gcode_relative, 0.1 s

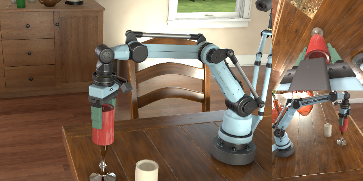R 330 383 984, 0 0 -100, 1 -100 0, 65. Camera -254 1323 1525, 42 -83 -37, -88 -47 4

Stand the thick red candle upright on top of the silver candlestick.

G91 G1 X0.0 Y0.0 Z0.0 A0.0 B0.0 C0.0 S94.0
